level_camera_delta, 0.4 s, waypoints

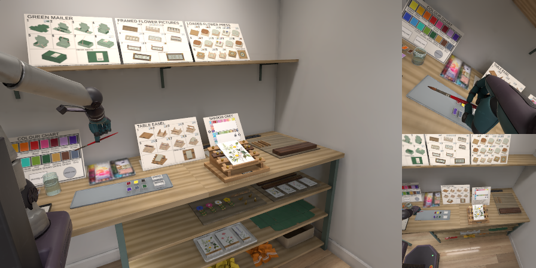R -439 269 887, -4 100 9, -31 -10 94, 0, tips 18 36 106, 19 53 108, 6 44 67, -10 41 60, -22 40 54. Base. Camera 580, -1 27 96, 100 4 0

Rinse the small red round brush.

R495605464490498511500t500503499i500496498m500500500r500500500l500500500
